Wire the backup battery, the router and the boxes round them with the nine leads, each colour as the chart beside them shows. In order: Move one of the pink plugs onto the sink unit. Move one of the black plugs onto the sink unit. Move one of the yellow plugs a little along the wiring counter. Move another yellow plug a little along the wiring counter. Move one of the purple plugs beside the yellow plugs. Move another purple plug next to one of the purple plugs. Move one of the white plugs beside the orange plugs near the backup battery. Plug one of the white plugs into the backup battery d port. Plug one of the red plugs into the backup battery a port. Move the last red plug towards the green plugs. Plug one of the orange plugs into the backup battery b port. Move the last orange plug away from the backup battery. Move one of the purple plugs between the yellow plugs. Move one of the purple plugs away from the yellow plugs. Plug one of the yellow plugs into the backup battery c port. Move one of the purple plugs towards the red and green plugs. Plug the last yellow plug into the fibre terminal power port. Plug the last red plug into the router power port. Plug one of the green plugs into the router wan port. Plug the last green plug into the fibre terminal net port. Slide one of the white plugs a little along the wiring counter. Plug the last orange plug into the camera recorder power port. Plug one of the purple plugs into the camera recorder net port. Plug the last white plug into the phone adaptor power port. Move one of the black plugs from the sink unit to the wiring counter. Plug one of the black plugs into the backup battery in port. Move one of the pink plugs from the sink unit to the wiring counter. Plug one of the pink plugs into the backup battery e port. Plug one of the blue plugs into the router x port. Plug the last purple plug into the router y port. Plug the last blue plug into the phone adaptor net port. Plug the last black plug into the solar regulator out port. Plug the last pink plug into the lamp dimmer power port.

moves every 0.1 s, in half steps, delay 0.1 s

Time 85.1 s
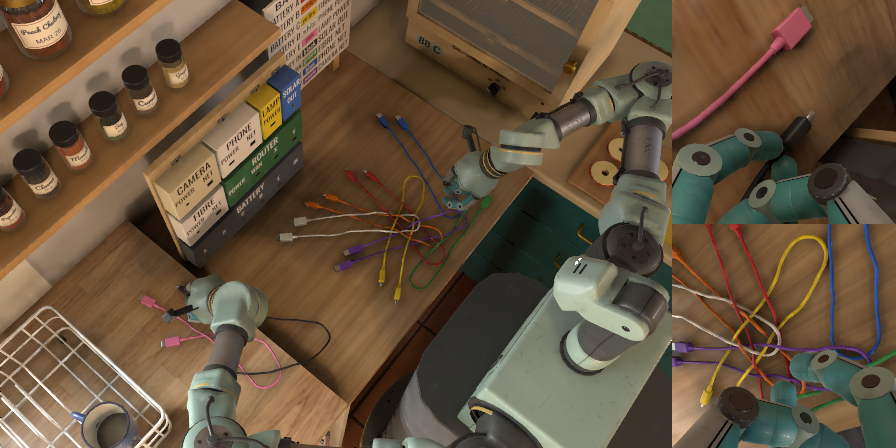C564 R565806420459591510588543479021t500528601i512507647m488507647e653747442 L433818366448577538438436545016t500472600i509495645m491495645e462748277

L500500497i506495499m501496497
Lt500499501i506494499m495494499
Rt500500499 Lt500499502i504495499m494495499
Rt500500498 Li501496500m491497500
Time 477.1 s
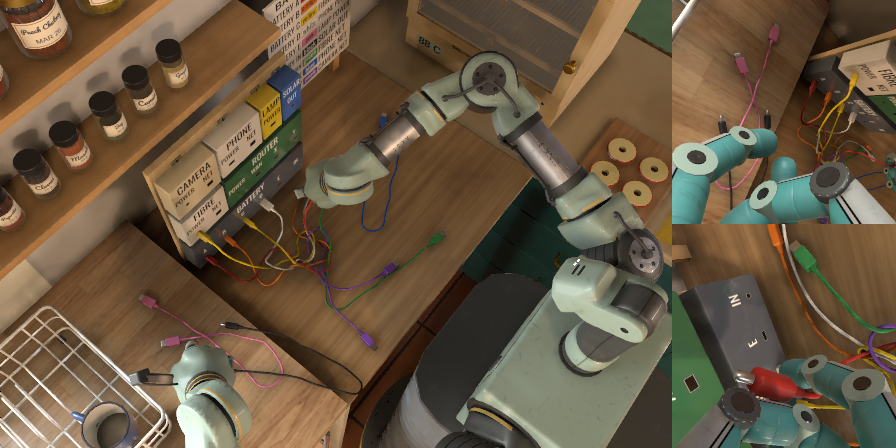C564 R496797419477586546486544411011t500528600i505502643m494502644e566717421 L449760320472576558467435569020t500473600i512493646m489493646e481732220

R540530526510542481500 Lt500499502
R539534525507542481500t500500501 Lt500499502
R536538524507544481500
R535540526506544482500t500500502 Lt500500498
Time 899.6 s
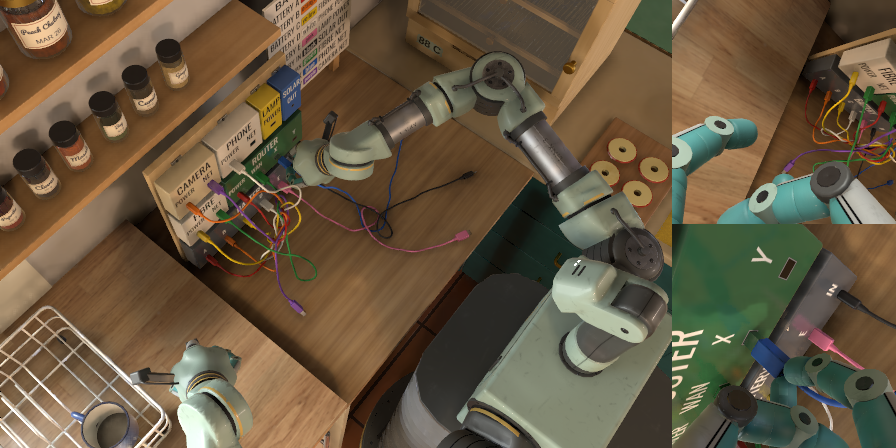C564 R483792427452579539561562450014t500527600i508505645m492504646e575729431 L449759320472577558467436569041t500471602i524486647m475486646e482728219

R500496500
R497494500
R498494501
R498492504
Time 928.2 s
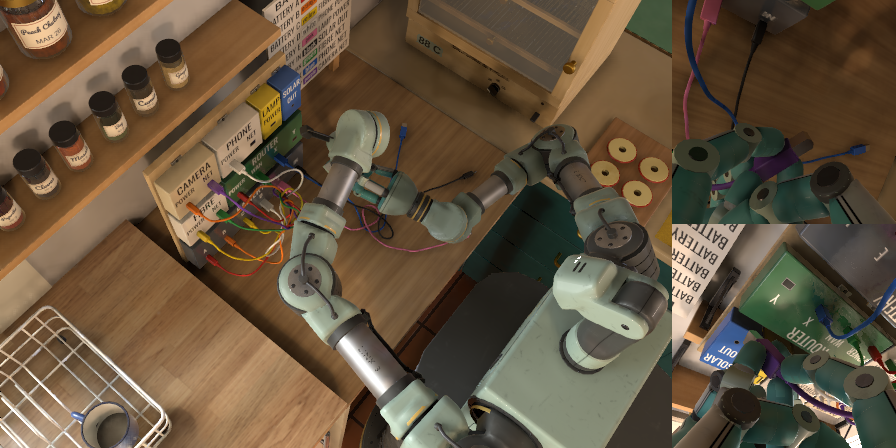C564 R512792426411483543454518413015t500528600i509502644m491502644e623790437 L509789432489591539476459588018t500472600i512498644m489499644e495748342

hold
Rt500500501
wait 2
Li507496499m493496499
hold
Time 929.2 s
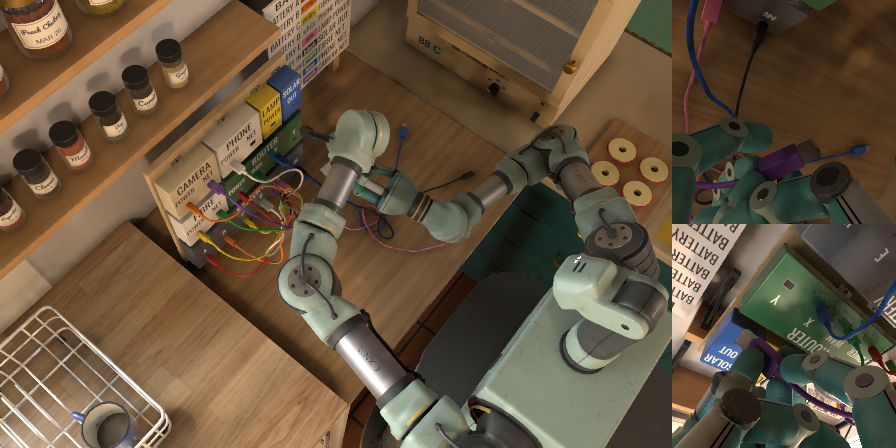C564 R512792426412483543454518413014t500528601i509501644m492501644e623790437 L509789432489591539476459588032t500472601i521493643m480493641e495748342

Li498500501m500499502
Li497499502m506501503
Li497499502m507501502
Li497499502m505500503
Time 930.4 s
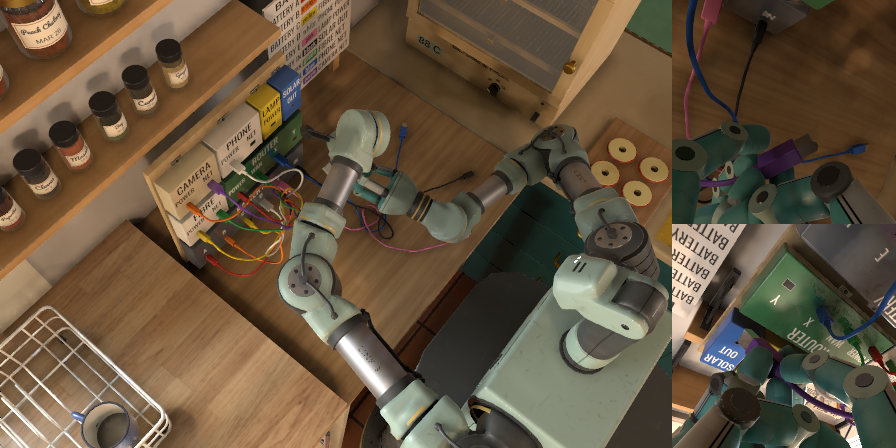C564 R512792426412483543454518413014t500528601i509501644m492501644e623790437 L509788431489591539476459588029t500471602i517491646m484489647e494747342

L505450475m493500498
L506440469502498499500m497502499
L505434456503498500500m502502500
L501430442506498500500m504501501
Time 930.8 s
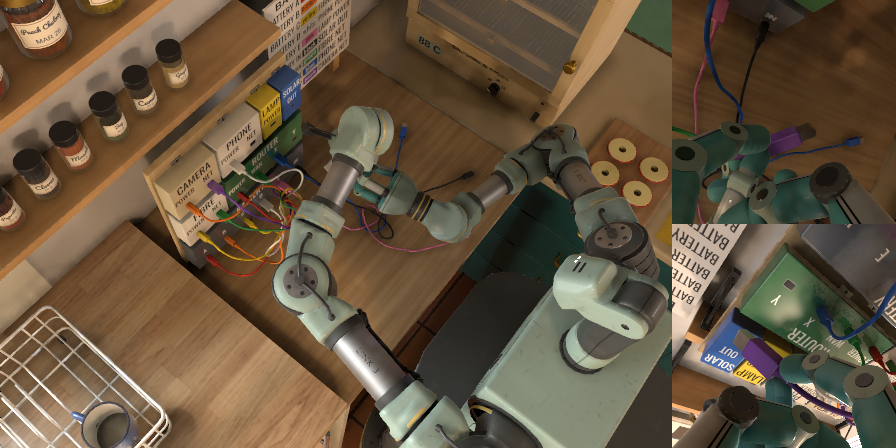C564 R512792426412483543454518413014t500528601i509501644m492501644e623790437 L510780428489591540475459588031t500471602i517491646m479490646e492742340

L497426422508500501500
L492422400513500503500
L488422383514500504500
L484424372517498504500m501500500e430474402
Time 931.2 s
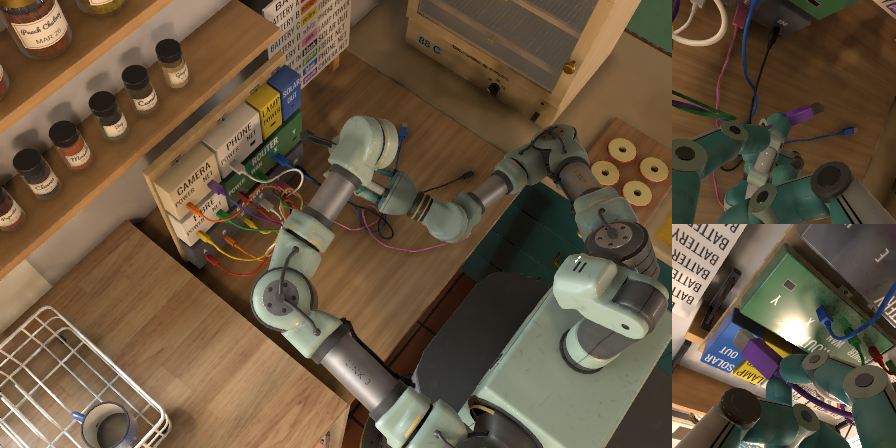C564 R512792426412483543454518413014t500528601i509501644m492501644e623790437 L509768414487588545476453585029t500471602i517491646m483491646e483736329

L479432366514498504500e434480396
L475442362513496503500e438488392
L468452360511496504500
L464462358511494504500
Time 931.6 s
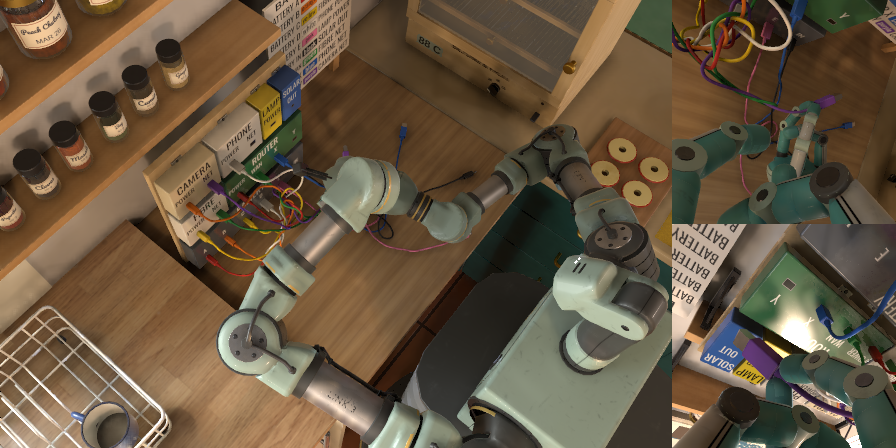C564 R512792426412483543454518413014t500528601i509501644m492501644e623790437 L505758393485584552476445580029t500471602i517491646m483490646e472733312

L459470357510494502500
L453480357510494502500
L444488359510492502500
L437496362510492502500
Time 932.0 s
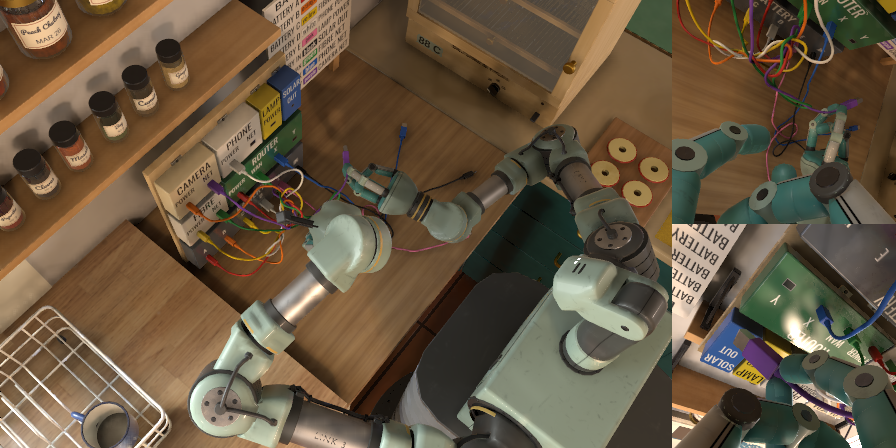C564 R512792426412483543454518413014t500528601i509501644m492501644e623790437 L498754371481580557474440576029t500471602i517491646m483491646e465733290

L429500366508492504500
L422502373507494502500
L414506379504494502500
L408508387503492500500
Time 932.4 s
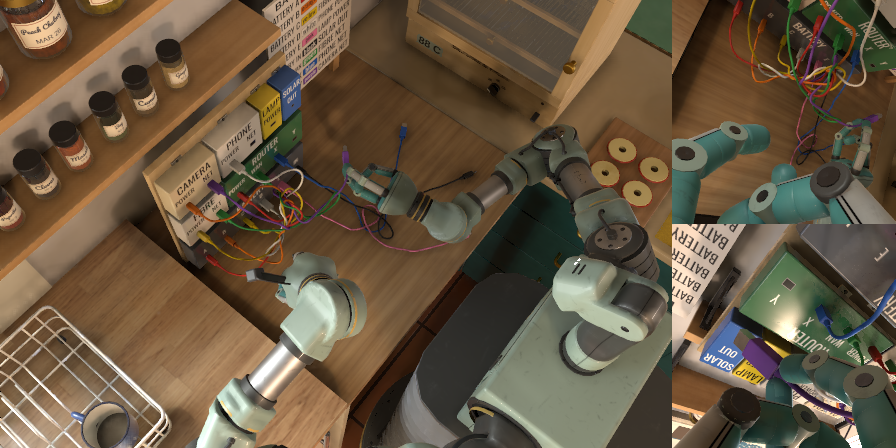C564 R512792426412483543454519413014t500528601i509501644m492501644e623790437 L485755350478577560472436572029t500471602i517491646m483491646e463739263

L400510393501492502500
L394512401500492500500
L390512407500492500500
L391514414500492500500
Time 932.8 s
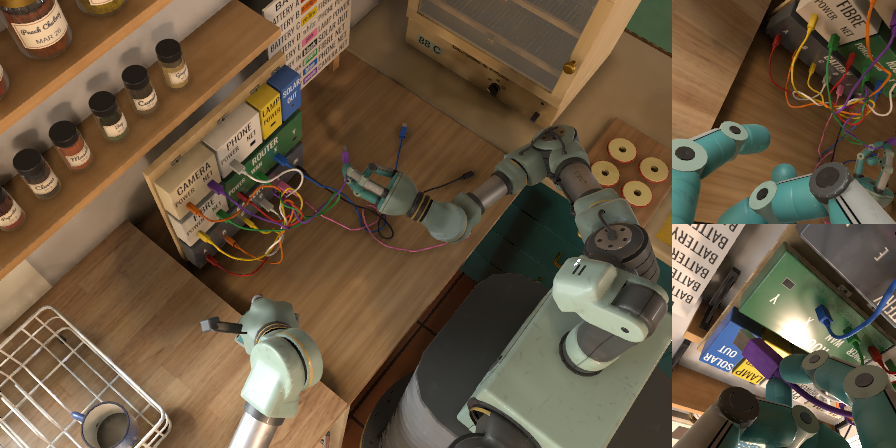C564 R512792426412483543454519413014t500528601i509501644m492501644e623790437 L469757334475577559469436570029t500471602i517491646m483491646e469745239

L397512424
L409510435498494501500
L426508450
L448504466500496503500
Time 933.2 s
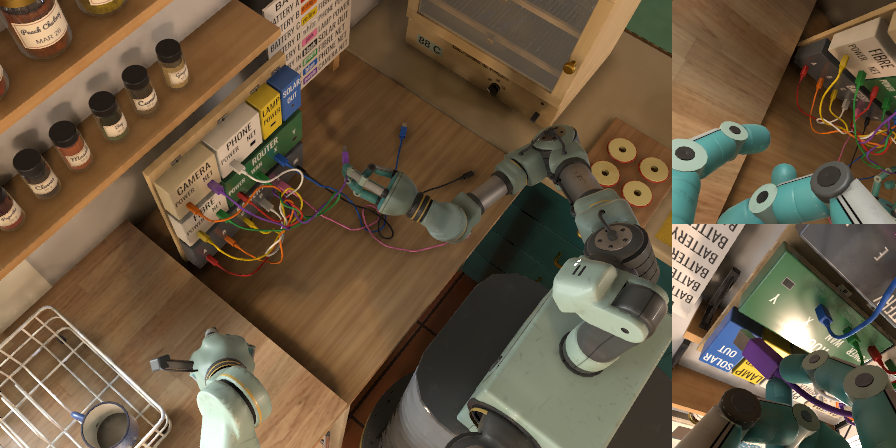C564 R512792425412483543454519413014t500528601i509501644m492501644e623790437 L453759323473577558467436569029t500471602i517491646m483491646e475747227

L469502479
L487498490501498502500
L498498494500498500500
hold
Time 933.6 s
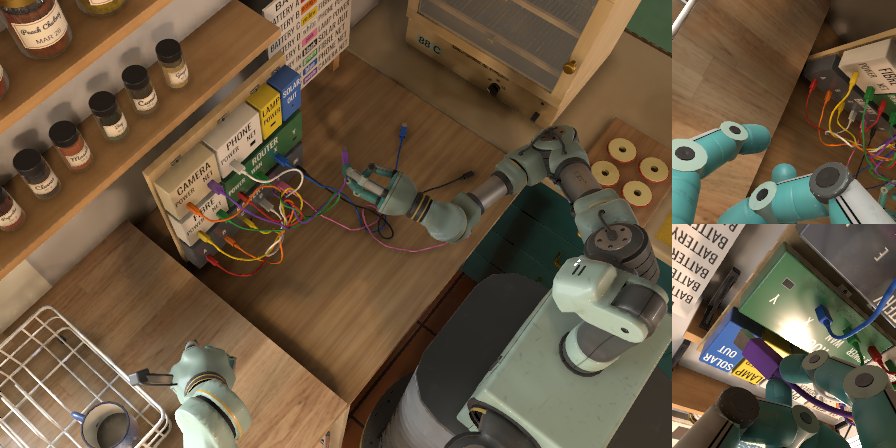C564 R512792426412483543454519413014t500528601i509501644m492501644e623790437 L448760320472576558466436569029t500471602i517491646m483491646e476747224

hold
hold
hold
hold
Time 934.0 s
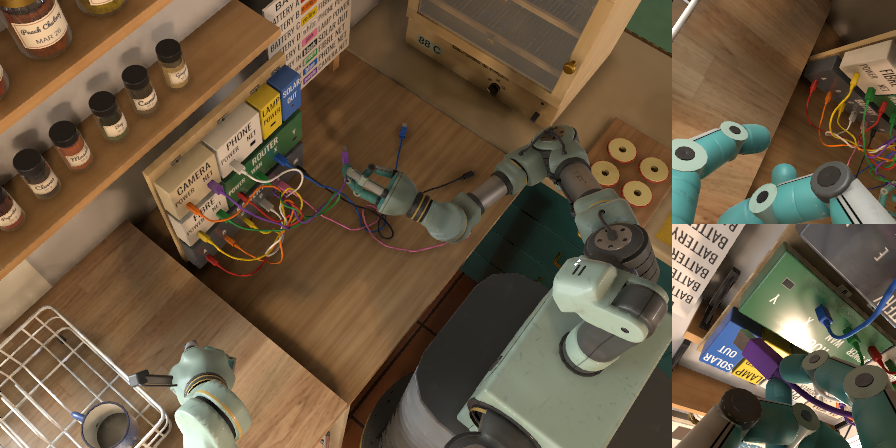C564 R512792426412483543454519413014t500528601i509501644m492501644e623790437 L448760320472577558466436569029t500471602i517491646m483491646e476747224

L505496503
hold
L505496503
hold
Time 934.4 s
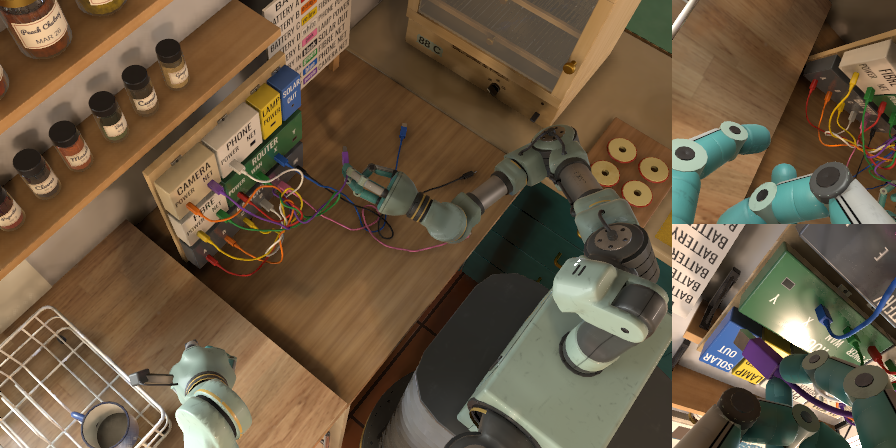C564 R512792426412483543454519413014t500528601i509501644m492501644e623790437 L449760320472577558466436569029t500471602i517491646m483491646e476747225

hold
hold
hold
R501496502500500497500
R500494503501498492500
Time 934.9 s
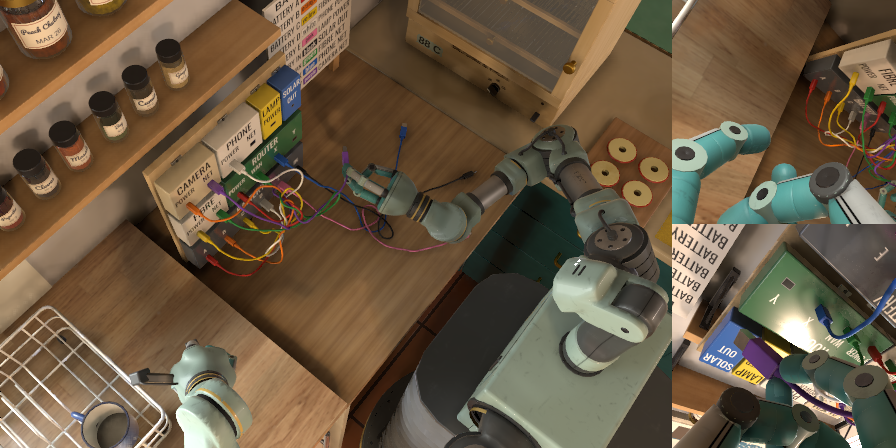C564 R512792426412483543454519413014t500528601i509501644m492501644e623790437 L449760320472577558466436569029t500471602i517491646m483491646e476747225

R498490504503494482500
R495488507504492473500
R494486508504490465500
R492486509503488461500e499418533
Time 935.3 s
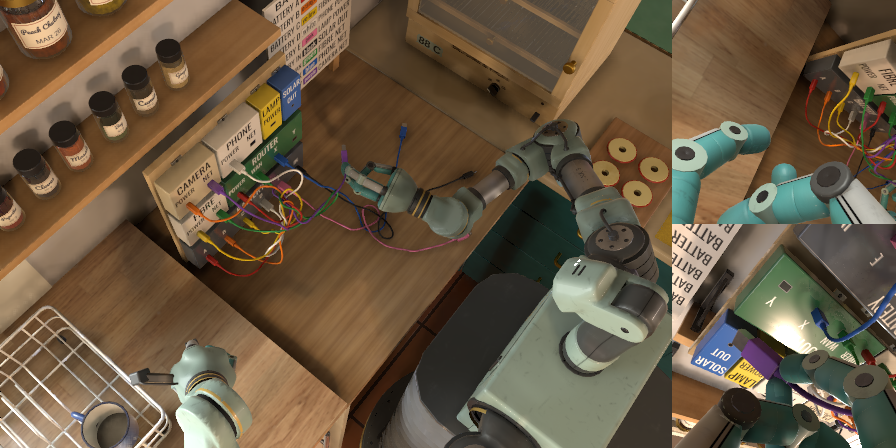C564 R511791426409491541458524412014t500528601i509501644m492501644e623784440 L449760320472577558466436569029t500471602i517491646m483491646e476747225

R492486509505488456500
R491486511505486456500
R491486511505486456500
R491486511505486456500
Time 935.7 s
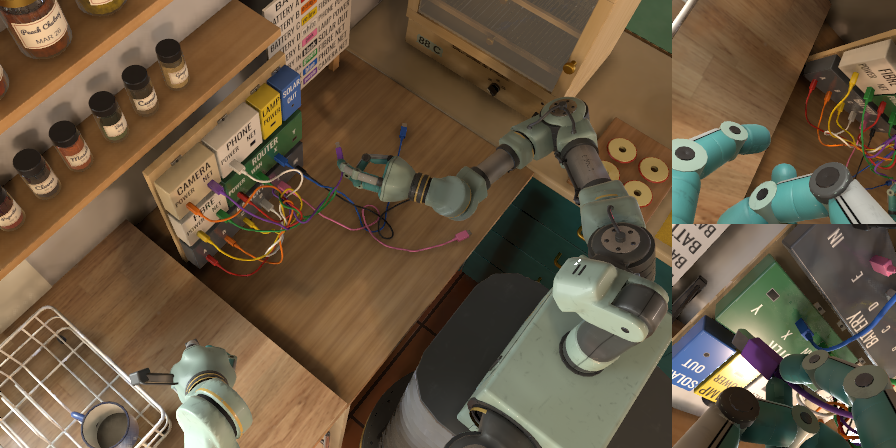C564 R509790428407512535471535411014t500528601i509501644m492501644e623770444 L449760320472577558466436569029t500471602i517491646m483491646e476747225

R491486511508486457500
R489488512510486455500
R487488513511486457500
R486490512511484457500
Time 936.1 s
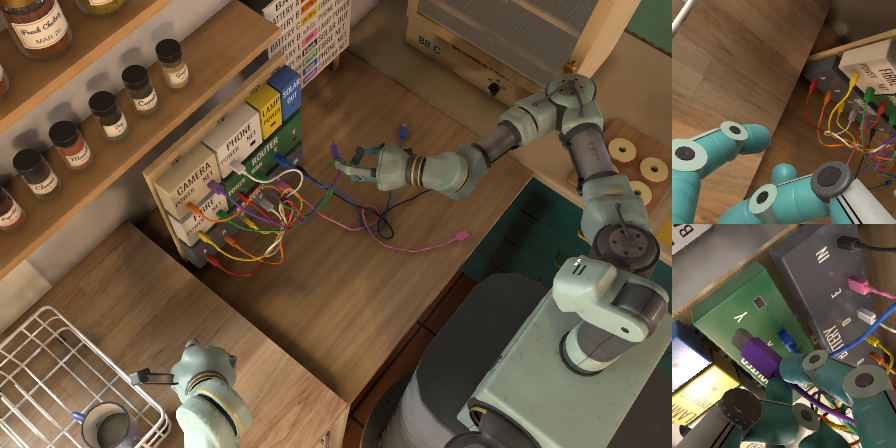C564 R507789429410532528488544411014t500528601i509501644m492501644e620756447 L449760320472577558466436569029t500471602i517491646m483491646e476747225

R486492512514484457500
R485494510516482457500
R485494513518482459500
R485496513518482459500
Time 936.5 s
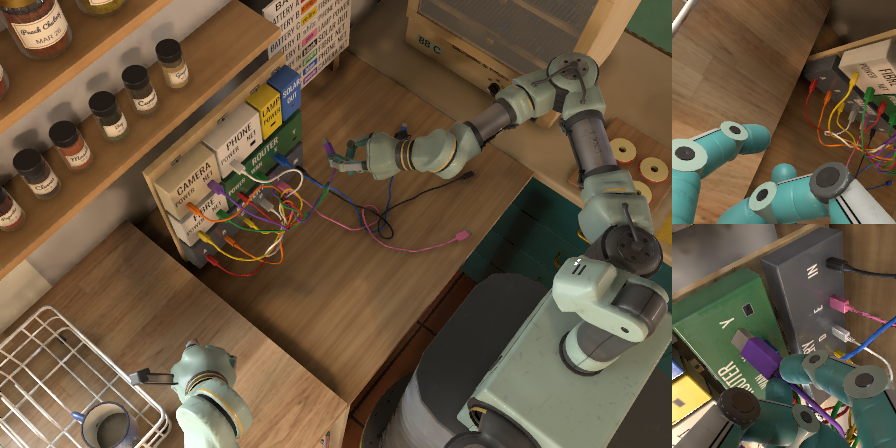C564 R504789431417550524507552415014t500528601i509501644m492501644e614742447 L449760320472577558466436569029t500471602i517491646m483491646e476747225

R485496513521482459500
R483498511521480459500e439414478
R482500513522478461500e438418473
R482500513523478462500
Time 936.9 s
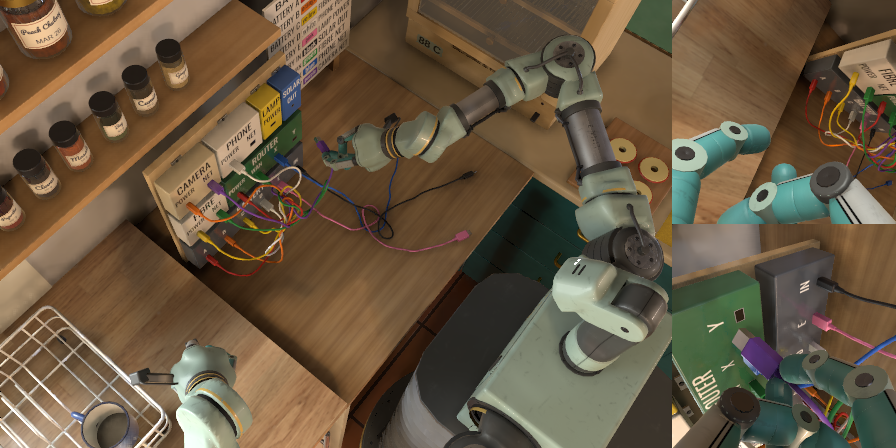C564 R502790433428565522528557423014t500528601i509501644m492501644e606729444 L449760320472577558466436569029t500471602i517491646m483491646e476747225

R482502513523478462500
R483502511523480462500
R483502511523480462500
R485502510520480465500e436474470
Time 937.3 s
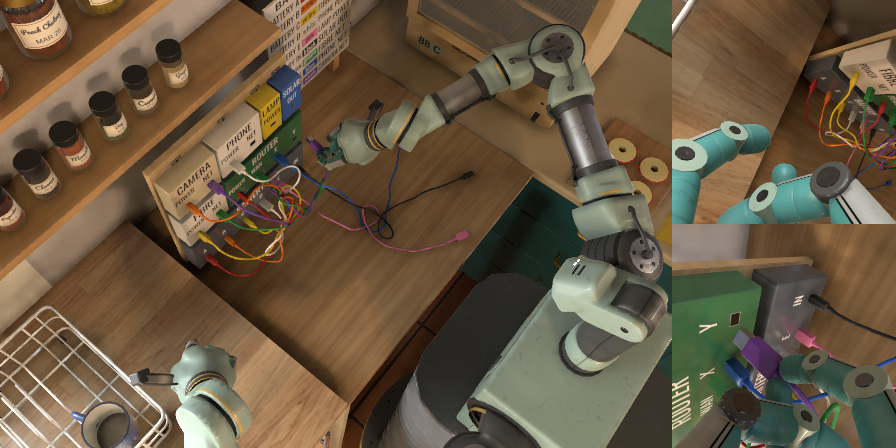C564 R499791435440576523548558435014t500528601i509501644m492501644e596719439 L449760320472577558466436569029t500471602i517491646m483491646e476747225

R488502507518484472500e449494480
R492502506513488478500e464506488
hold
hold
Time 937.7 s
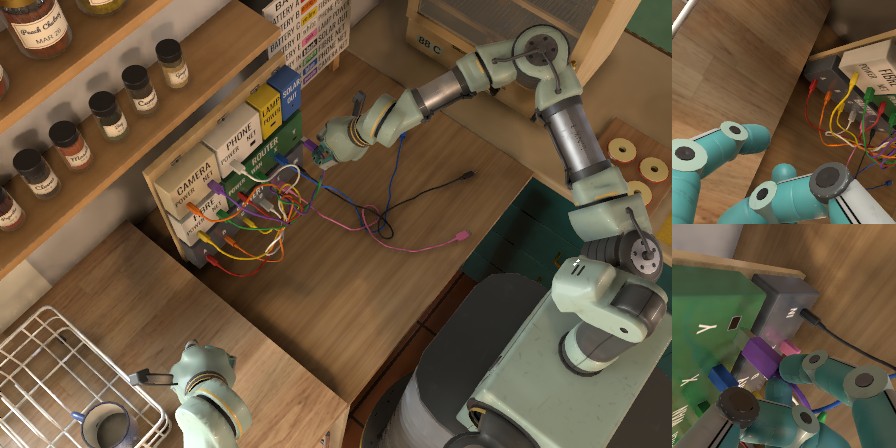C564 R496792437450583526563555445014t500528601i509501644m492501644e590718436 L449760320472577558466436569029t500471602i517491646m483491646e476747225

hold
hold
hold
hold
R503498500
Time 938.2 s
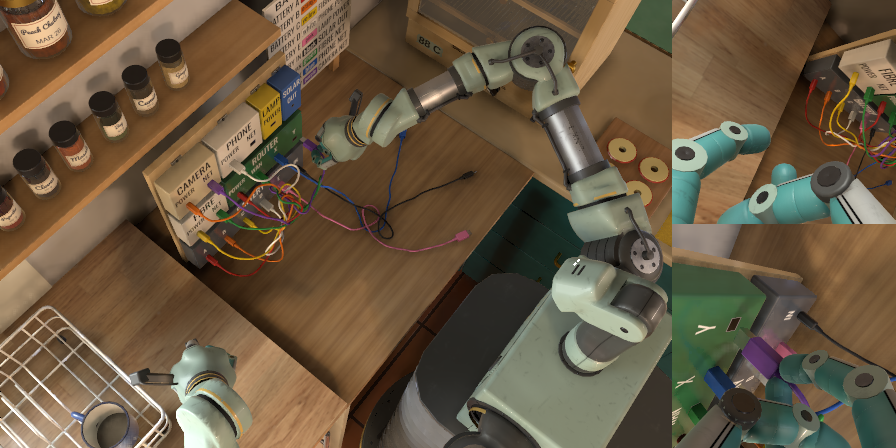C564 R496792437451583526564555446014t500528601i509501644m492501644e590718436 L449760320472577558466436569029t500471602i517491646m483491646e476747225

hold
R505498503
R507498505
hold
hold
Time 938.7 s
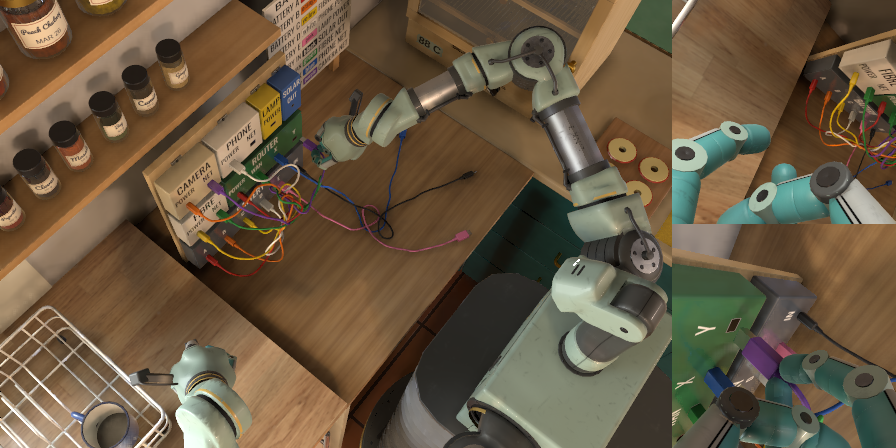C564 R496792437451583526564555446014t500528601i509501644m492501644e590718436 L449760320472577558466436569029t500471602i517491646m483491646e476747225

hold
R503498500
hold
hold
R497500500503500495500
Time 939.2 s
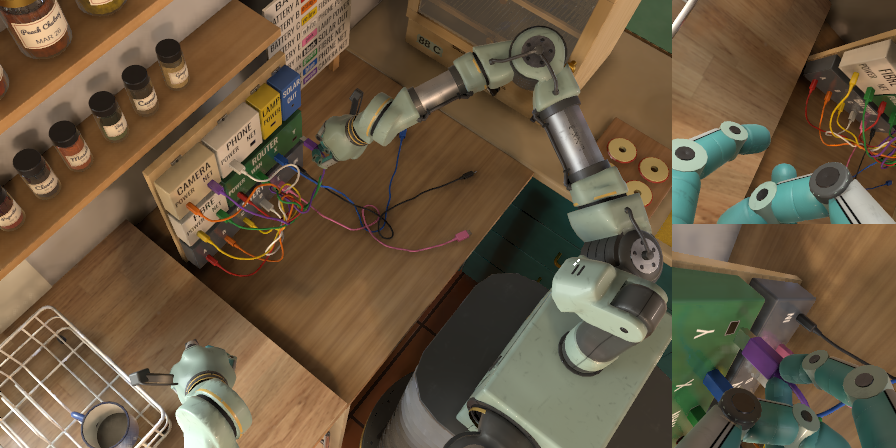C564 R497792437451583526564555446014t500528601i509501644m492501644e590718436 L449760320472577558466436569029t500471602i517491646m483491646e476747225

R493500501506502492500
R487502500508502488500
R487502500508504488500
R490502498
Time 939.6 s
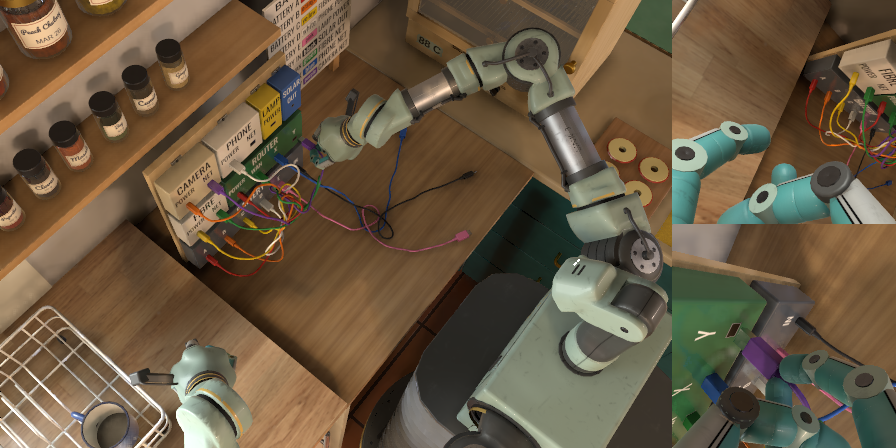C564 R495793437456585530566553447014t500528601i509501644m492501644e586717434 L449760320472577558466436569029t500471602i517491646m483491646e476747225

hold
R503498500502500499500
hold
hold
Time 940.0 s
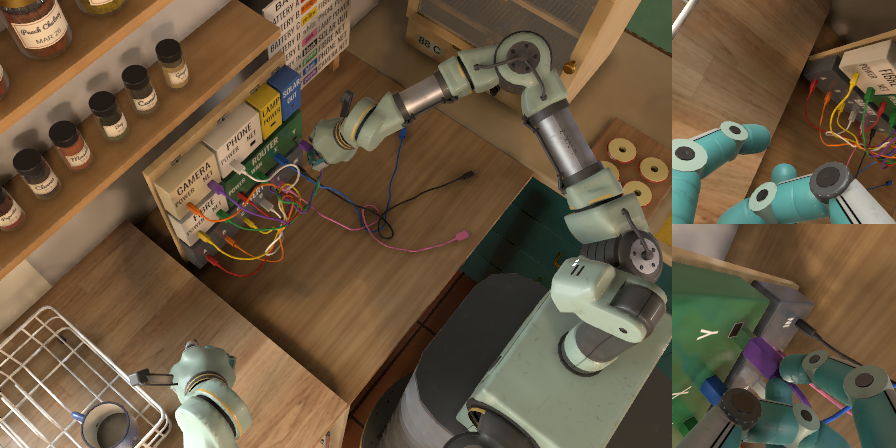C564 R494793437458585531567552447014t500528601i509501644m492501644e584716433 L449760320472577558466436569029t500471602i517491646m483491646e476747225

hold
R498498501509500495500
R496500501516500491500
R491504502518500490500
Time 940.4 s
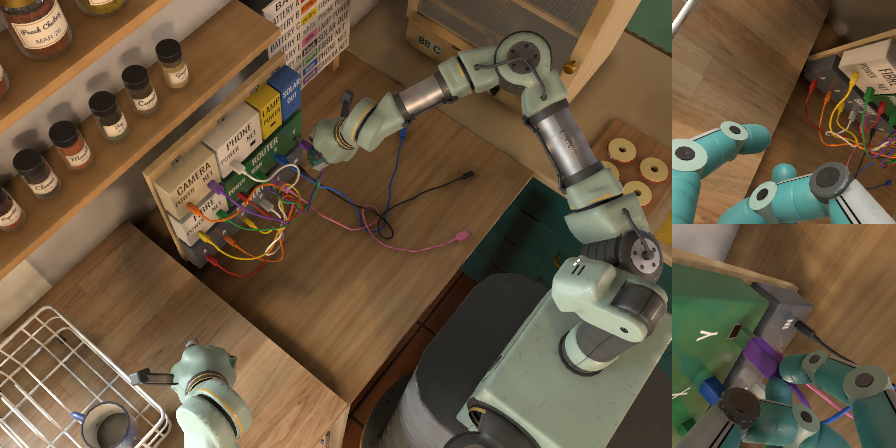C564 R494793438460585534568553449014t500528601i509501644m492501644e582716431 L449760320472577558466436569029t500471602i517491646m483491646e476747225

R491504502512502493500
R493502504
R497500505
hold
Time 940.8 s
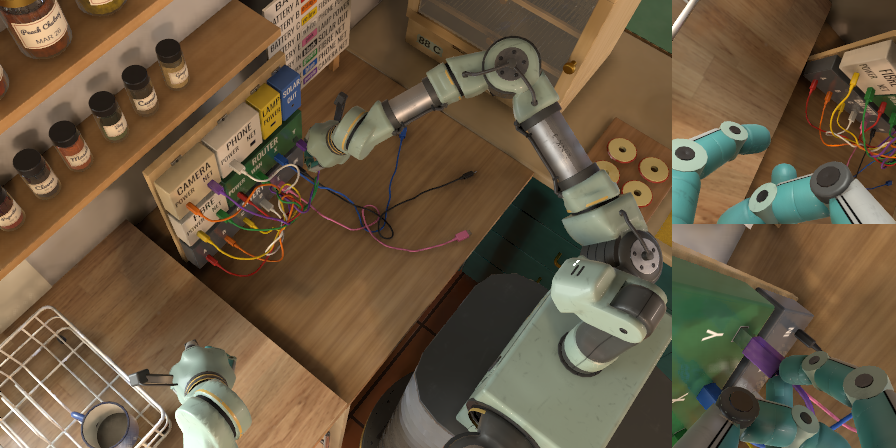C564 R492794438463584539570553451013t500528601i508502644m492501644e578716429 L449760320472577558466436569029t500471602i517491646m483491646e476747225

L504496502
hold
hold
R497496503
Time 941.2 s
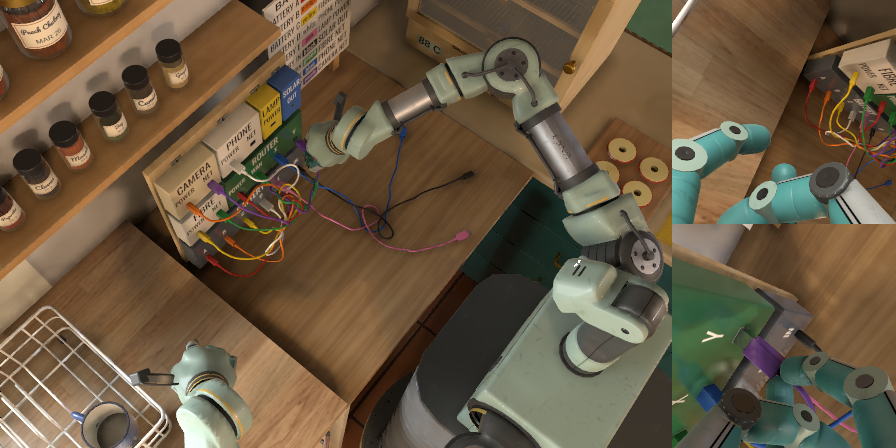C564 R492794438463584539570553451013t500528601i508502644m492501644e578716429 L449760320472577558466436569029t500471602i517491646m483491646e476747225

hold
R497494505
R498492507
R499494508
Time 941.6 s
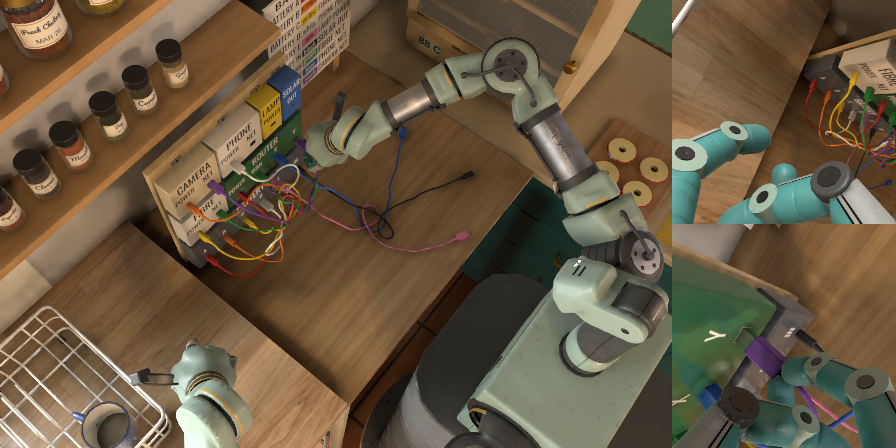C564 R492794438463585539570553451014t500528601i508503644m492502644e577716429 L449759320472577558466436569029t500471602i517491646m483491646e476747225

R501496510
R499500508
R498502507
R498500507
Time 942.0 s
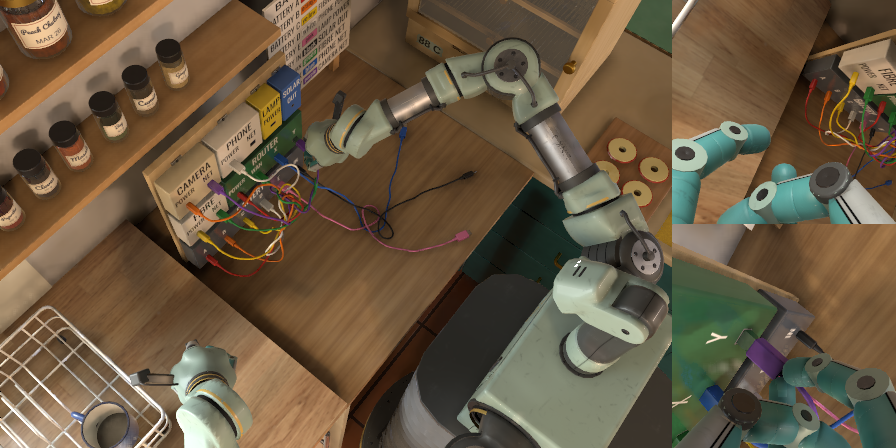C564 R492794438463585539570553451014t500528601i507504644m492503644e577716429 L449759320472577558466436569029t500471602i517491646m483491646e476747225

R498496507
R498494507
hold
hold
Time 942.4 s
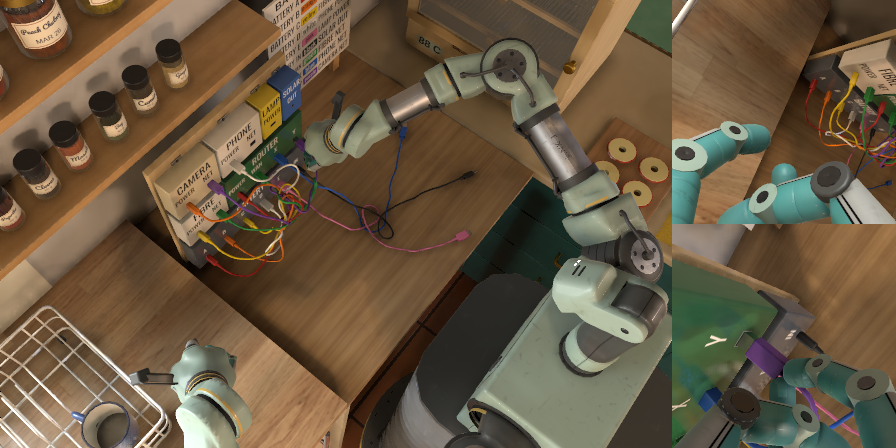C564 R491794439463585539570553451013t500528601i506504644m493503644e577716429 L449760320472577558466436569029t500471602i517491646m483491646e476747225

hold
hold
hold
R501494504
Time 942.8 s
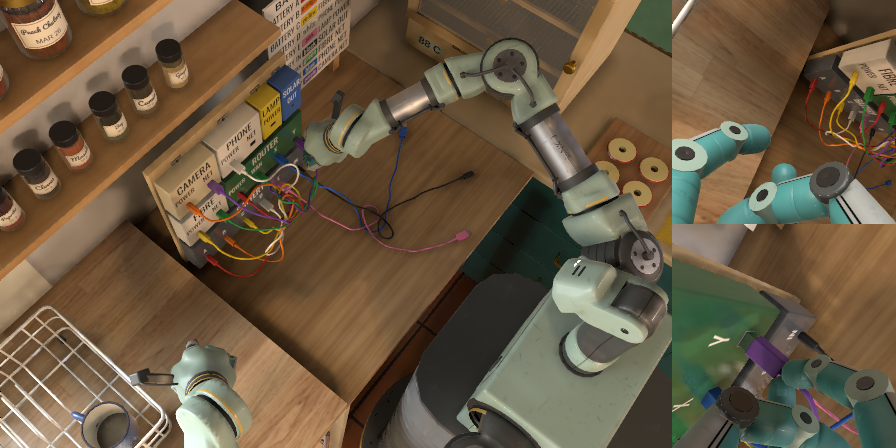C564 R491794439463584539570553451013t500528601i506504644m493502644e577716429 L449759320472577558466436569029t500471602i517491646m483491646e476747225

R500492506
R496488508501500502500t500499498
R493486511
R489486515
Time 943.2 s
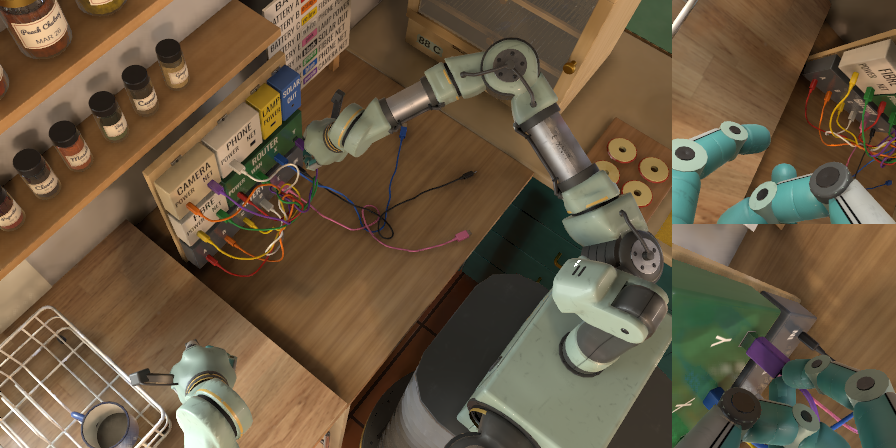C564 R491793439463585539570553452013t500528600i506505644m493504644e577716429 L449759320472577558466436569029t500471602i517491646m483491646e476747225

R484488518503500503500
R481490521t500500501i489492492m512494493
R478490524i491491493m511492492
R478490526
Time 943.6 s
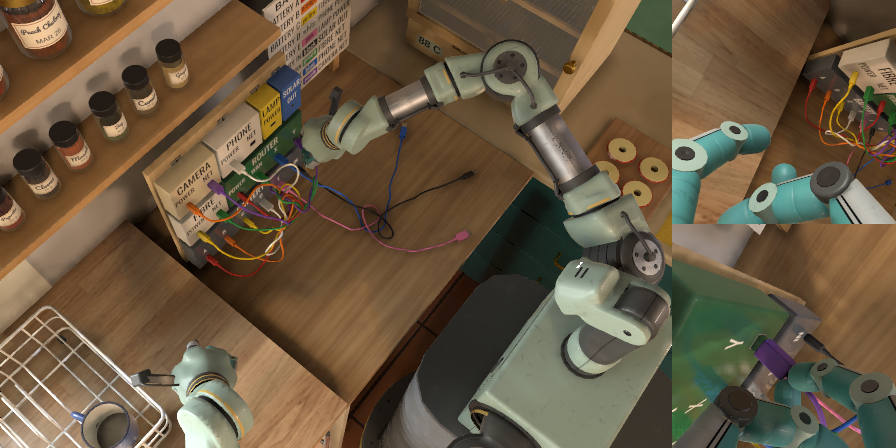C564 R489791440463584539570553452018t500527600i506510644m492508645e576717428 L449759320472576558466436569029t500471602i517491646m483491646e476747225

R476492528
R478494529504500505500
R481498524
R482498523t500500499i494490496m509490494
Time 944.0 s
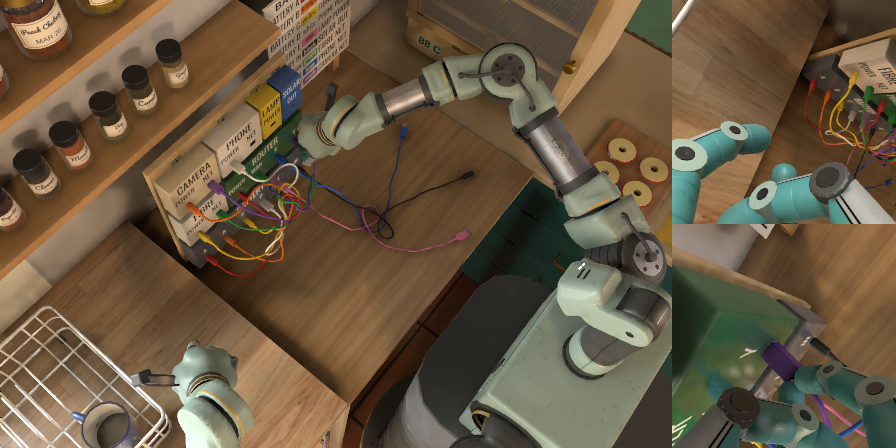C564 R488790441463585538570553452022t500527600i506515645m492512645e575717428 L449759320472576558466436569029t500471602i517491646m483491646e475747225

R485500520
R493504514
R504508505
R514510498t500500501
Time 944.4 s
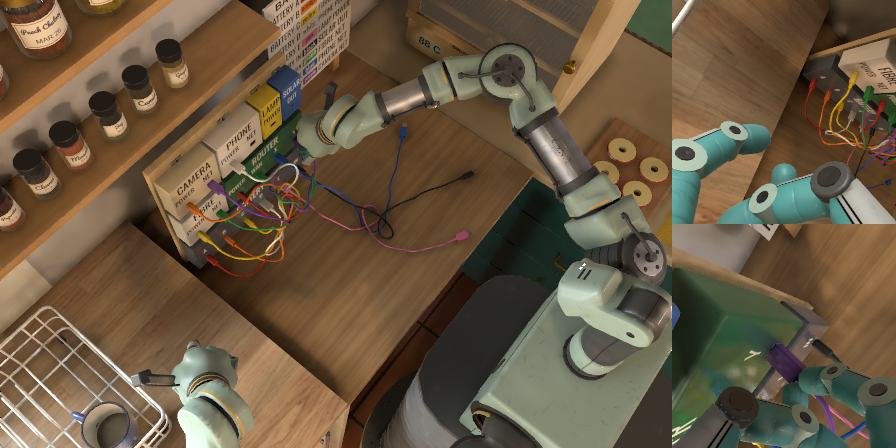C564 R488790441462584539570553452024t500527599i506516645m492513645e575717428 L449759320472577558466436569029t500471602i517491646m483491646e475747225

R519512492i496493498
R516508494
hold
Rt500501502i496501499
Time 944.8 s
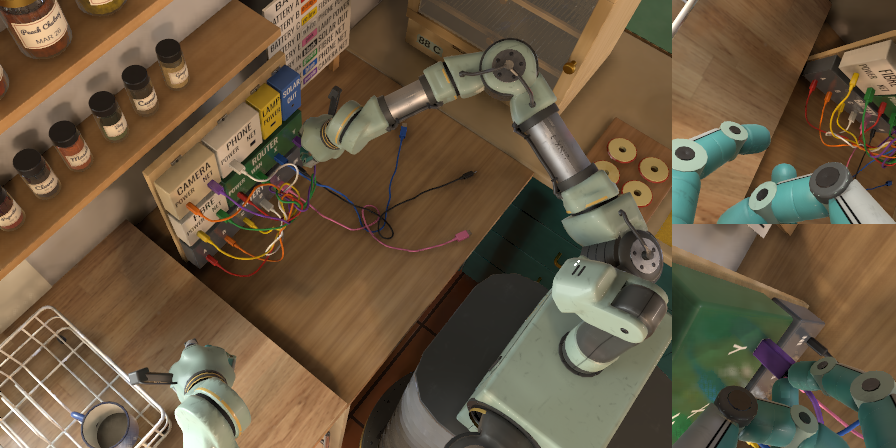C564 R489792440462583539569554453015t500527600i507507644m492505644e577716429 L448760320472577558466436569029t500471602i517491646m483491646e476747225

Rt500500499m508495495
Ri496501499m508495495
Ri496499498
Ri507504499m493504499
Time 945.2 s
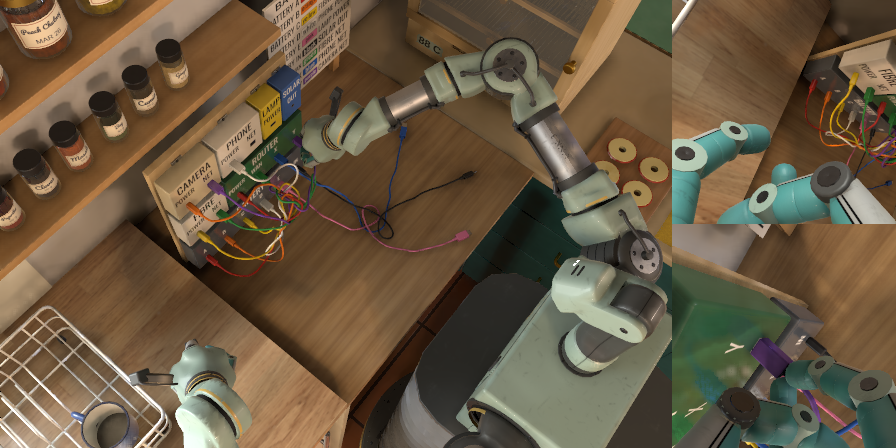C564 R490792440461583540569555453014t500528599i507506644m492503644e577716429 L449760320472577558466436569029t500471602i517491646m483491646e476747225

Ri506505499m494505499
Rt500500501m494506499
Ri504503501m496504501
Rt500501502i501499502m499500502
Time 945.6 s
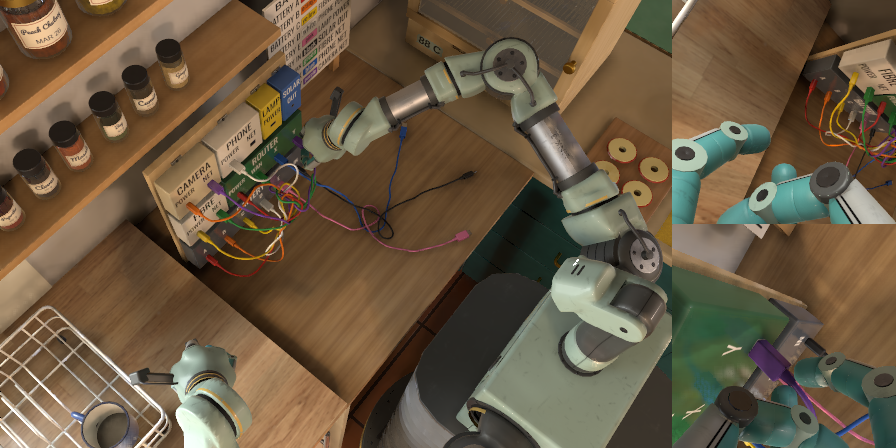C564 R490792440461583540569555452024t500528600i512511643m487508643e578716429 L449760320472577558466436569029t500471602i517491646m483491646e476747225

Rt500501502i499497502m502498502
Ri498496502
Rt500500499i499497502m502499502
Rt500499498
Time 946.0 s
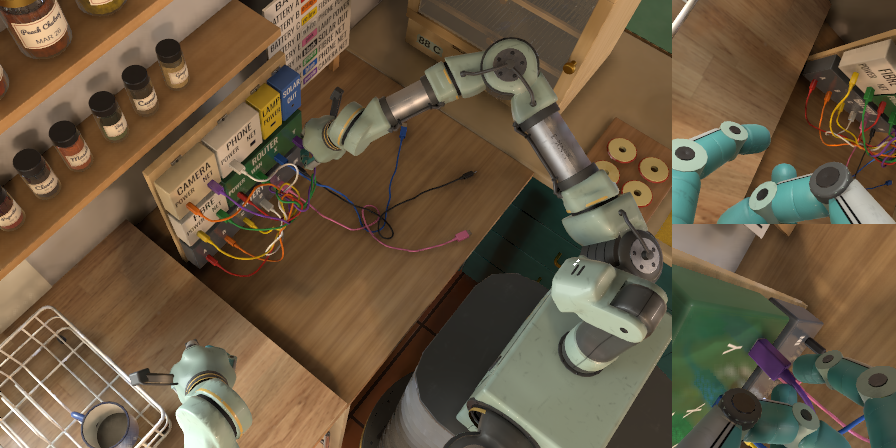C564 R490792440461583540569555453022t500528601i512507646m488507646e578716429 L449760320472577558466436569029t500471602i517491646m483491646e476747225

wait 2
R507490496
R512480493
R521466488500502500500t500501501
R531456487500504500500t500501502
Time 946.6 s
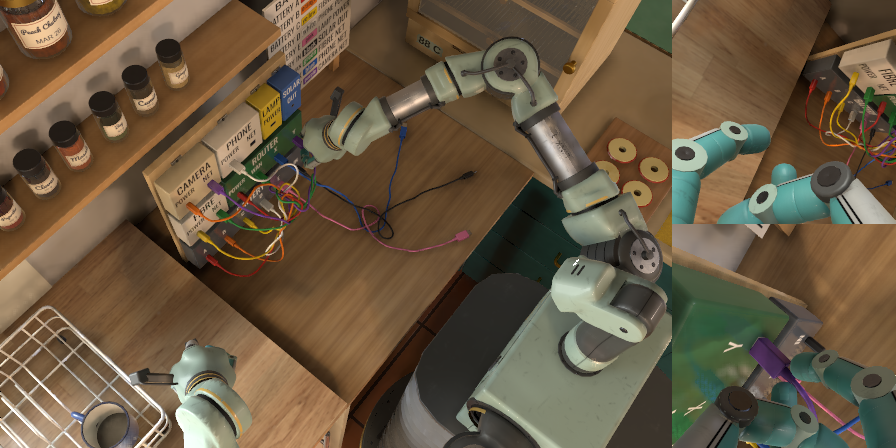C564 R491791440461583540569555453021t500527600i512507646m488507646e579715429 L449760320472577558466436569029t500471602i517491646m483491646e476747225

R546454495500512503500t500501502e531474506
R565464508500522503500e540480513
R583482527500534506500
R597502541501540504500t500499498e554502527
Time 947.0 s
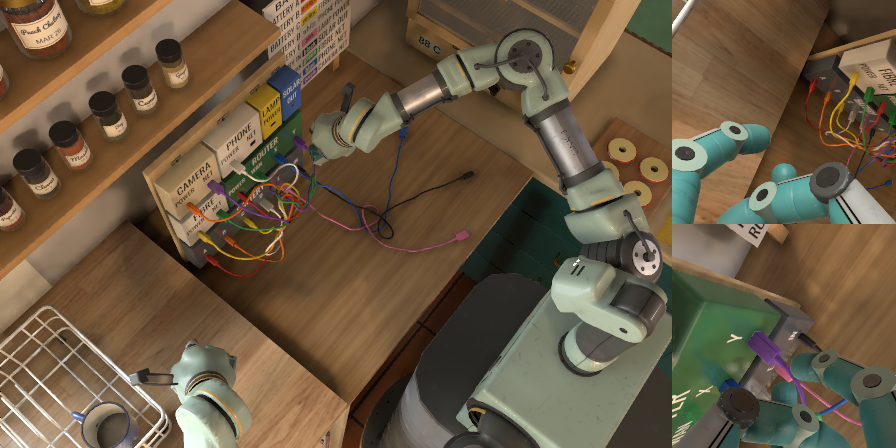C564 R498785439463583542565555448022t500528602i512507646m488507646e585710431 L449760320472577558466436569029t500471602i517491646m483491646e476747225

R603518552502546506500e555516532
R607530553502548506500e555534537
R605540553502550506500e552542537
R602546550502550506500e545542532
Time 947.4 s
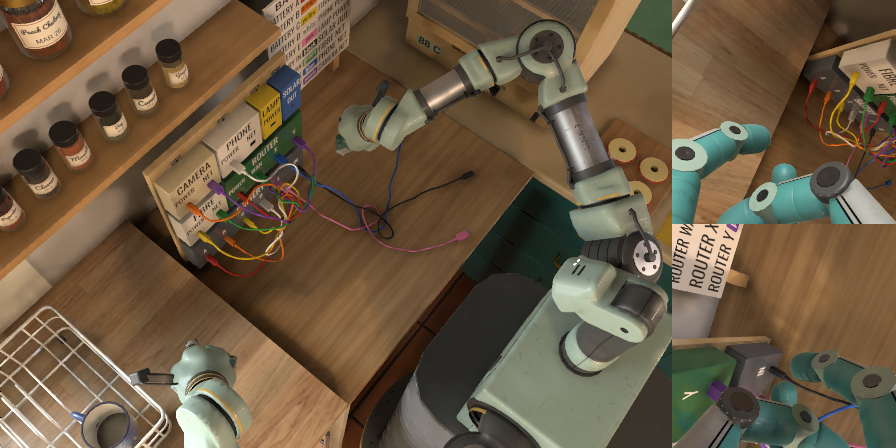C564 R514788447472581551548558434021t500528600i512507646m488507646e595714436 L449760320472577558466436569029t500471602i517491646m483491646e476747225

R598554548502548506500t500500501e540552532
R597560547504548505500e534556529
R591568546505548506500t500501502e533570530
R586574543505548506500e522568523
